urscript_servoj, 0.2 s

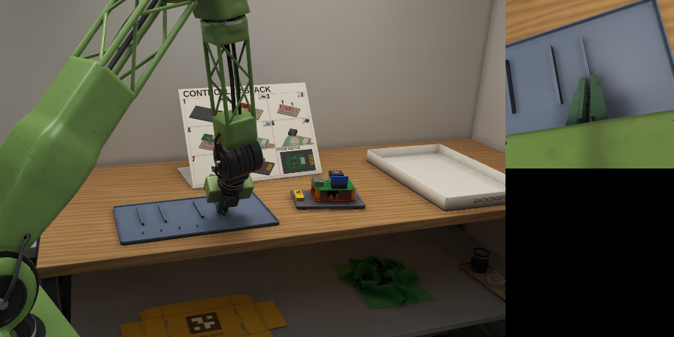R joints -11 39 132 110 33 14, 687 251 827, 21 57 -80, 94 -34 0, 6. Torso joints 580. Base. Camera -63 -807 1402, 59 73 -33, 78 -62 2
servoj([-0.1953, 0.6813, 2.3032, 1.9149, 0.5800, 0.2409])
rq_move(241)
set_torso([0.580])
set_base([0.000, 0.000, 0.0000])

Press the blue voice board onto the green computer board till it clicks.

servoj([-0.2201, 0.6736, 2.3454, 2.0066, 0.5883, 0.1792])
rq_move(255)
set_base([0.000, 0.000, -0.0001])
